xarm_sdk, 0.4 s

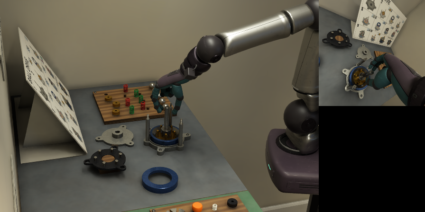R 495 121 103, 0 0 -100, 96 -27 0, 30, tips 15 24 125, 23 69 125, 6 69 125, -10 41 65, -22 39 59. Base. Camera 454 1466 844, 4 -88 -48, -100 -6 3
arm.set_servo_cartesian([494.7, 120.9, 102.6, -180.0, 0.0, 74.1])
arm.set_gripper_position(265)
arm.move_thumb(15.2, 24.4, 124.5)
arm.move_index(23.4, 69.3, 125.1)
arm.move_middle(6.1, 69.3, 125.5)
arm.move_ring(-10.0, 41.2, 64.6)
arm.move_little(-21.7, 39.1, 59.2)
base.move(0.0, 0.0, 0.0)

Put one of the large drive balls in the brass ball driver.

arm.set_servo_cartesian([494.7, 121.3, 130.4, -180.0, -0.1, 74.2])
arm.set_gripper_position(267)
arm.move_thumb(14.9, 23.8, 124.6)
arm.move_index(23.5, 69.0, 125.1)
arm.move_middle(6.0, 69.5, 125.2)
arm.move_ring(-9.9, 40.2, 65.8)
arm.move_little(-21.5, 39.2, 59.4)
base.move(0.1, 0.1, 0.0)
